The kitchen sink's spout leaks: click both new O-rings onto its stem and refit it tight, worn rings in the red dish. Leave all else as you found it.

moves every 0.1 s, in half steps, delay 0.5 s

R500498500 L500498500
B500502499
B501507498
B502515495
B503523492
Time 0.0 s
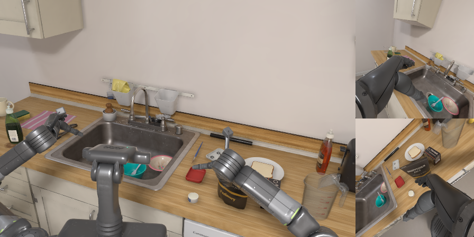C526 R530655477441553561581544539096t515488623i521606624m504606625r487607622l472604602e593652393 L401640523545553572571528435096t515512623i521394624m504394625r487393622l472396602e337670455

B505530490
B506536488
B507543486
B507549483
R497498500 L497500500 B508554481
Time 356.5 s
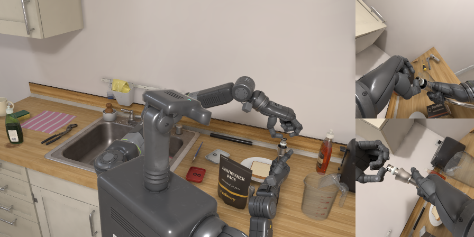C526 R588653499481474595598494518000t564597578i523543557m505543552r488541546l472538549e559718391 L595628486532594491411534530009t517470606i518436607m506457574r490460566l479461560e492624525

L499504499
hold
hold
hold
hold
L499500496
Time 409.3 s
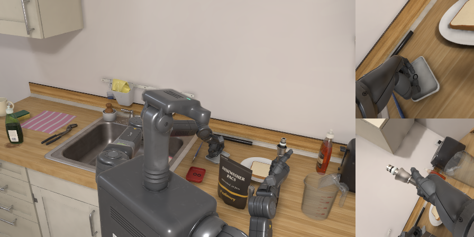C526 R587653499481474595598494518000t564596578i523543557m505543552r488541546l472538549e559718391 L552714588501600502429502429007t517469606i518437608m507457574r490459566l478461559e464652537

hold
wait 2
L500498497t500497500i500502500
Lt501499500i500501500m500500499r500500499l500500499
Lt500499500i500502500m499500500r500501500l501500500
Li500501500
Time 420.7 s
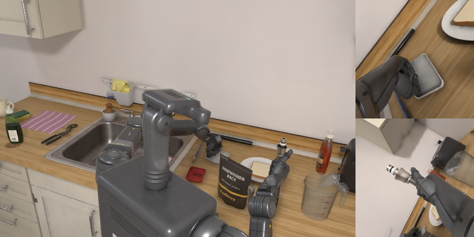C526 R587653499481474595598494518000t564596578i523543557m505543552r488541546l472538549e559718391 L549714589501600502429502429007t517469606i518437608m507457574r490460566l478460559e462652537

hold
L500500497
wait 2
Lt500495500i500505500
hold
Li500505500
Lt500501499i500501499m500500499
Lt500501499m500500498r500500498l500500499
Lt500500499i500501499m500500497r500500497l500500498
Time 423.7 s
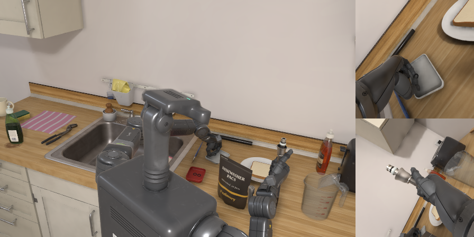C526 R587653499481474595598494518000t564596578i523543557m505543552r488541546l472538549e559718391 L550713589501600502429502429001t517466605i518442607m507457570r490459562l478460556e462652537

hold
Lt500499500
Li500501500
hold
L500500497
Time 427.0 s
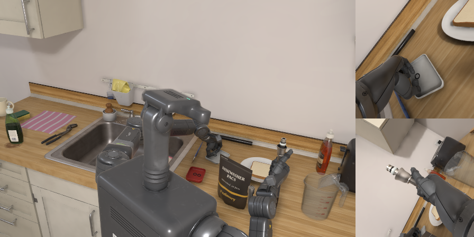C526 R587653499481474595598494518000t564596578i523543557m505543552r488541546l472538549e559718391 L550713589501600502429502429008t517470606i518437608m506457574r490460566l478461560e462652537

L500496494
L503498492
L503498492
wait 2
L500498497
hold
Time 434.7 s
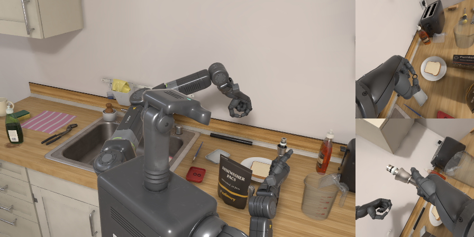C526 R588653499481474595598494518000t564596578i523543557m505543552r488541546l472538549e559718391 L567641549502600497408501462003t517467606i518439608m506457570r491459563l478461557e471619532

L538486404496532499500e544492476
L537490403496532499500e543492475
L538490401499534499500
L537490403499534499500
L536490406496532499500
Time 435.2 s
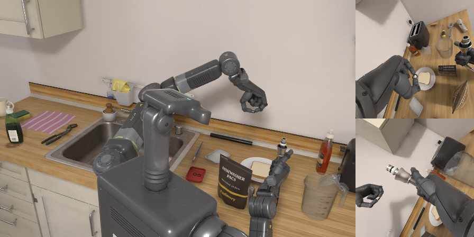C526 R588653499481474595598494518000t564596578i523543557m505543552r488541546l472538549e559718391 L575626529502600496402501479003t517467606i518440608m506457570r491459563l478461557e481612527

L532494416496528499500
L526498427497524500500
L518506449499516499500
L510514470499510499500
L502520490
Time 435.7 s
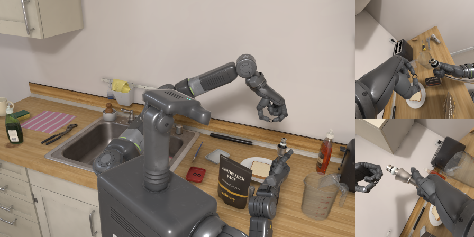C526 R588653499481474595598494518000t564596578i523543557m505543552r488541546l472538549e559718391 L586623502500600493401501513003t517467606i518440608m506457570r491459563l478461557e494611519

L497520497e496506507
L496514501
L497506500
hold
hold
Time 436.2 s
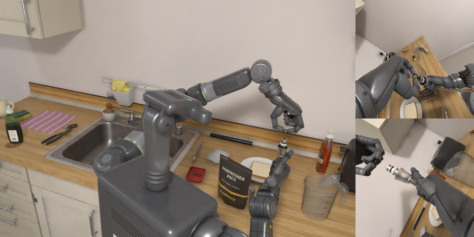C526 R588653498481474595598494518000t564596578i523543557m505543552r488541546l472538549e559718391 L593624486499600491405502531003t517467606i518440608m506457570r491459563l478461557e503612513

hold
hold
L496498499
L494500500
hold
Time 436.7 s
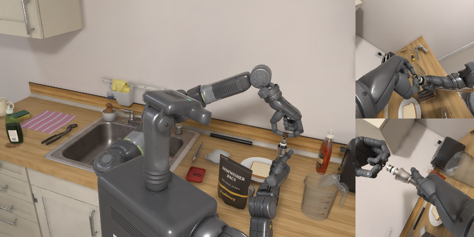C526 R588653499481474595598494518000t564596578i523543557m505543552r488541546l472538549e559719391 L593627486499600491405502531003t517467606i518440608m506457570r491459563l478461557e503614514

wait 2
L497498500496500501500
L497500500493500504500
L496504501493500504500
L497504500491500503500
L496504501491500503500
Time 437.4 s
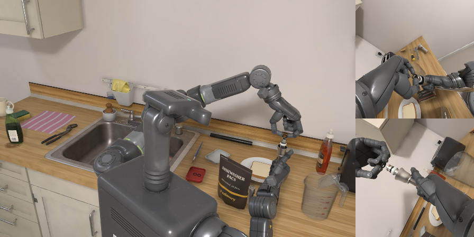C526 R588653499481474595598494518000t564596578i523543557m505543552r488541546l472538549e559719391 L592628486499600491405502531003t517467606i518440608m506457570r491459563l478461557e502614515

L497504500494500503500
L497502500
hold
hold
L499500499
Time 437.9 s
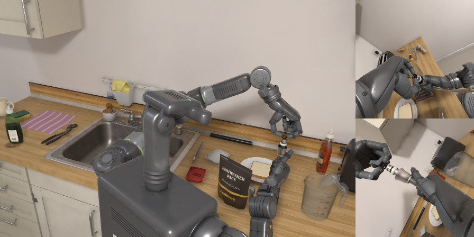C526 R588653499481474595598494518000t564596578i523543557m505543552r488541546l472538549e559719391 L592629486496599484405502531003t517467606i518440608m506457570r491459563l478461557e503615515

L500500500500500503500
L501502499
hold
hold
hold
L496498499
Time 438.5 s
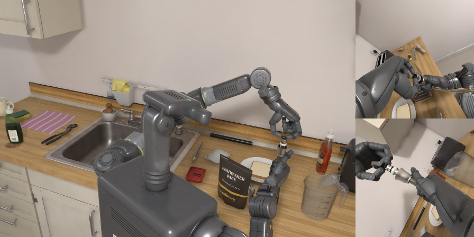C526 R588653498481474595598494518000t564596578i523543557m505543552r488541546l472538549e559719391 L592629486495598483405501531003t517467606i518439608m506457570r491459563l478461557e503616515

L497498497
L497498497
hold
hold
hold
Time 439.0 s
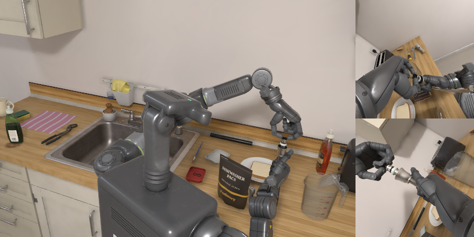C526 R588653498481474595598494518000t564596578i523543557m505543552r488541546l472538549e559719391 L593630486494598483405500531003t517467606i518439608m506457570r491459563l478461557e504616514

L496500499t500499499i500502499
L496502499r499500499
L499502499
hold
hold
hold
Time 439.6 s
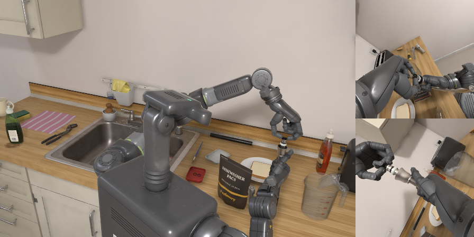C526 R588653498481474595598494518000t564596578i523543557m505543552r488541546l472538549e559719391 L593630486494598483405500531004t517467606i518439608m506457570r491459563l478461557e504616514

L496500499500512500500t500498500m500499499r500499499l501499499
L496502499500524500500m500499498
L499504499500530500500r500499498l500500498
L499504499500526500500l500500499
L499500499500506500500m500500499
L496498499500484500500
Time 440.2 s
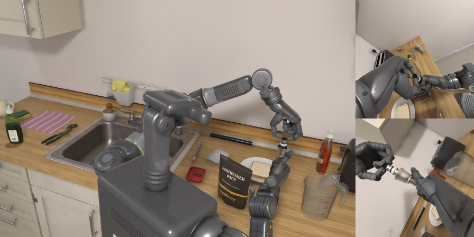C526 R588653498481474595598494518000t564596578i523543557m505543552r488541546l472538549e559719391 L593630486494598483405500531004t517467606i518440607m506457570r490460563l478461557e504617514

L494498500501470499500
L494498500501466499500e474488519
L496496501500466500500
L497496500500470500500
L499498499499488499500
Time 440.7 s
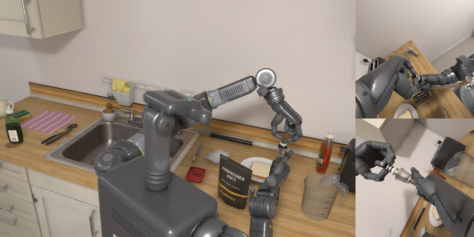C526 R588653498481474595598494518000t564596578i523543557m505543552r488541546l472538549e559719391 L593631486491598484412500547004t517467606i518440607m506456568r490458561l478460555e508618512

L499498499499508499500
L499498499500518500500
L499498499500518500500
L497498497500512500500
hold
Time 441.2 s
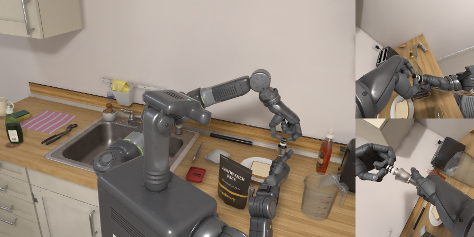C526 R588653499481474595598494518000t564596578i523543557m505543552r488541546l472538549e559719391 L592631486496598482402499521004t517467607i518440607m506456568r490458561l478460555e502616516

hold
hold
Li500501500
Lt500500501i500501500
Lt500501500i500499500
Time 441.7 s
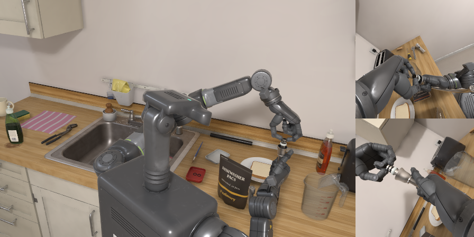C526 R588653499481474595598494518000t564596578i523543557m505543552r488541546l472538549e559719391 L593631486494598482405500530004t517467607i518440607m506456568r490458561l478460555e504617515

Lt500502500i500498500
Lt500503500i500497500
Lm500500503r500500502l500500502
Lt500502500m500501504r500501503
Lm500500505r500502503
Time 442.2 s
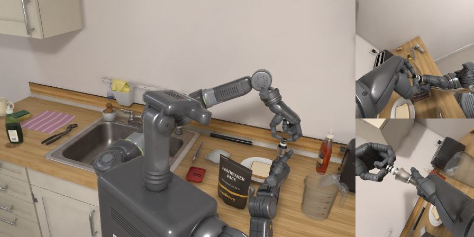C526 R588653498481474595598494518000t564596578i523543557m505543552r488541546l472538549e559719391 L593631486494598483405500531004t517467607i518440608m506456568r490458561l478460555e504617515

L497498500503500500500m500500503r500501503l500500502
L497496500507500499500m500500502
L497496497510500496500r500500502
L497494497514500495500m500500501r500500501
L497494500517500495500l501501501
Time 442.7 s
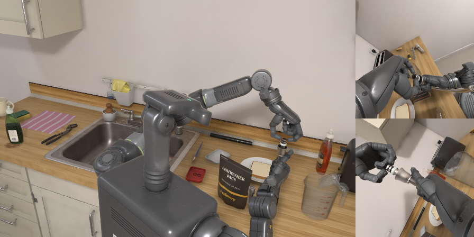C526 R588653499481474595598494518000t564596578i523543557m505543552r488541546l472538549e559719391 L593631486494598483405500531008t517470607i518437608m506457571r490459563l478460557e504617515

L496494499517500495500
L496496499514500495500
L497496497510500496500
L499496499506500497500
hold
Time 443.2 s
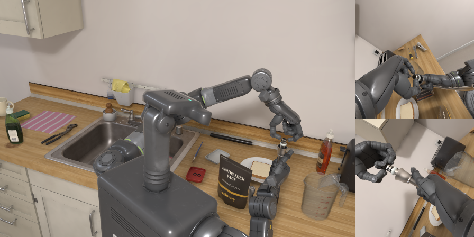C526 R588653499481474595598494518000t564596578i523543557m505543552r488541546l472538549e559719391 L593631486497600491405500531009t517470607i518436608m506457574r490460566l478460559e503616515

hold
L497500500
L497502500
L499504499
L499502499
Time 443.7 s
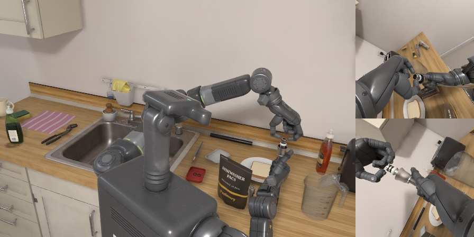C526 R588653499481474595598494518000t564596578i523543557m505543552r488541546l472538549e559719391 L593630486500600501405500531009t517470607i518436608m506457574r490460566l479461559e502614515

hold
hold
L497500500
L497502500
hold
L497500497
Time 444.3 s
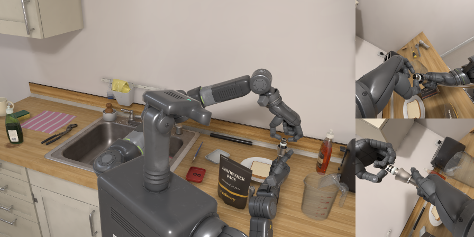C526 R588653499481474595598494518000t564596578i523543557m505543552r488541546l472538549e559719391 L593631486500600500405500531009t517470607i518436608m506457574r490460566l479461559e502614515

hold
hold
L497498500
hold
Lt500497500i500503500
Lt500495500i500505500
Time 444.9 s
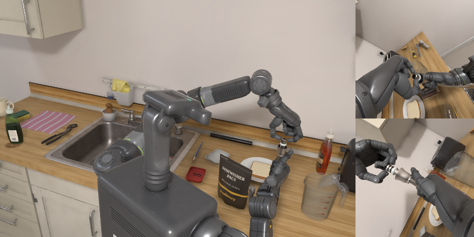C526 R588653499481474595598494518000t564596578i523543557m505543552r488541546l472538549e559719391 L593632487500600500405500531009t517470607i518436608m506457574r490460566l479461559e502615515

Li500505500
Lt500501500i500501500
Lt501500498i501502498m500500499r500500499
Lt501497497i501504497m500500497r500500497l500500497
Ll501500497
Lt500496499i500504499m500500497r500500497
Lt500496499m500500497r500500497l501499498
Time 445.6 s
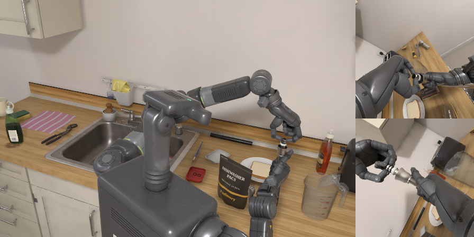C526 R588653499481474595598494518000t564596578i523543557m505543552r488541546l472538549e559719391 L593632486500600500405500531004t517467607i518440608m506457574r490460566l479461559e502615515

Lm500500497l501500498
Li501504498m500500497r500500497l500500498
Lm500500497l500500498
Lm500500497r500499497l500500498
hold
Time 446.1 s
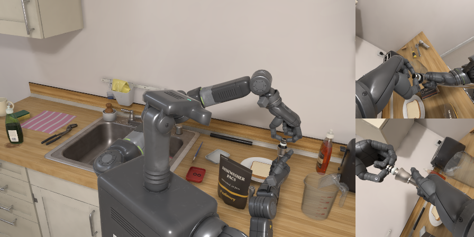C526 R588653498481474595598494518000t564596578i523543557m505543552r488541546l472538549e559719391 L593632486500600500405500531004t518468606i518440608m506456570r490460563l479461556e502615515

Lm500500497r500499498l500499498
hold
hold
L497496497501504499500t501494497i501506497m500499499r500499499l500499499
L497494497501508499500
L497492497500512500500t501493497i501507497m500499500r499498499
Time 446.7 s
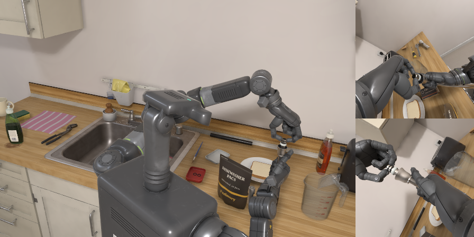C526 R588653498481474595598494518000t564596578i523543557m505543552r488541546l472538549e559719391 L593632486500600500405500531004t517467606i518440608m506456565r490460558l479460553e502615515

L499492499500512500500
L499492499500502500500e497492497
L496492499500492500500t500493497i501508496
L496490499500484500500
L496492499500484500500
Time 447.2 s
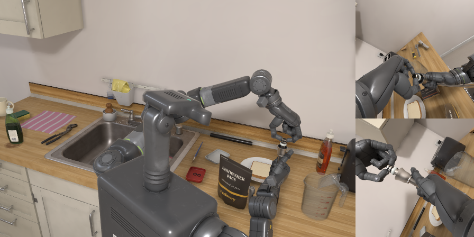C526 R588653498481474595598494518000t564596578i523543557m505543552r488541546l472538549e559719391 L593632486501600501406500534004t518467606i518440608m506456563r490459556l478459551e502615515

hold
L499494499500502500500t501495497i501505497l500500501
Lm500500502r500500502l501501502
Lm500501503r500501503
L496494499
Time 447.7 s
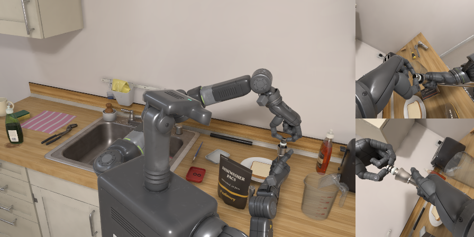C526 R588653498481474595598494518000t564596578i523543557m505543552r488541546l472538549e559718391 L593631486500600501406500533004t517467607i518441608m506455563r490457556l478458551e502613515

Lt501493497i501506497m500500501
Lt501495497i501505497r500500499
L497498497t500498499i500502499
L497502497t500501500i500499500r500499500
Lt500502500r500500501
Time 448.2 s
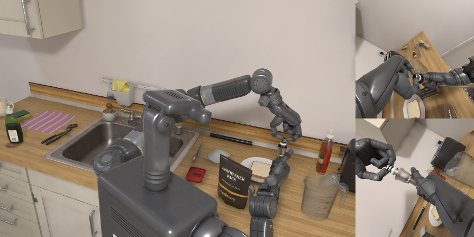C526 R588653499481475595598494518000t564596578i523543557m505543552r488541546l472538549e559718391 L593631486500600501405500531004t517467607i518441608m506456565r490458558l478459552e502613515

L497502500t500502500i500498499r500500501
L497500500t500503500i500498499r500500499
Lt500506501i499493499m500501501r500500501l500500501
L497492500t500507501i499493500m500501504r500502503l500500503
L496482499t500503499m500500506r500501505
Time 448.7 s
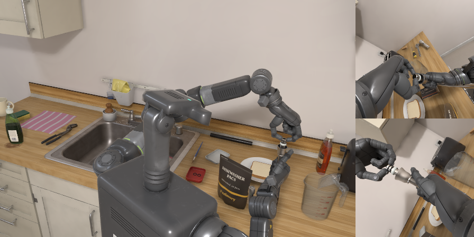C526 R588653498481475595598494518000t564596578i523543557m505543552r488541546l472538549e559718391 L593631486500600501405500531005t517468607i518440609m506456566r490458558l479459553e502613515

L496464499i500498500m500500506r500501505l500500503
L491450503500500497500m500500504r500499503
L476446512501494493500r500500502l500500502
L456452524500488489500m500500501
R499494501496502496500 L433470537500482483500r500500501e420494553
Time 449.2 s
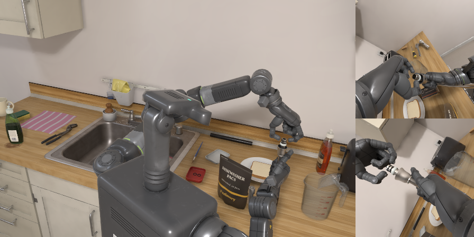C526 R588653499481474595598494518000t564596578i523543557m505543552r488541546l472538549e559718391 L593631486500600501405500531014t517474608i517433608m506457567r490459560l478460554e502613515

R503490506490504490500 L417490547499478479500m500500501r500500501l500501501e395506567
R511482509483508480500e557476501 L407502554500474477500
R520476512476510470500e576464501 L405506554500472477500
R528472512471514461500e588452504 L405508551499472476500l501500501
R530468513467516457500e590444510 L405506548499474476500
